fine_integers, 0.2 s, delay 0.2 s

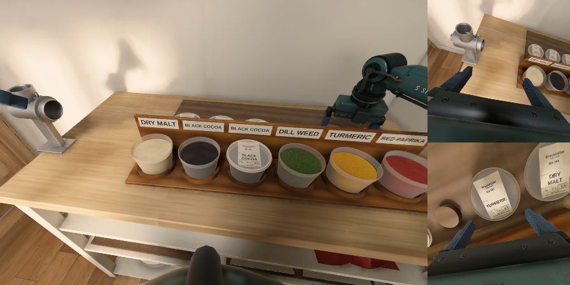R 553 -423 885, 7 -3 -100, -35 -94 1, 110. L 418 381 1091, 70 -10 -71, -14 -99 0, 110. Base. Head -2 41. Camera 113 -3 1247, 75 -3 -66, -4 -100 0
55321,-42289,88464,30682,-5511,1144,10970,41843,38135,109053,28474,-2003,11725,11000,0,0,0,-363,7191

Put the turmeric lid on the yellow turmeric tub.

55297,-42192,88163,30688,-5518,1145,10970,41846,38148,109046,28475,-2000,11724,11000,11,14,-1,-365,7190
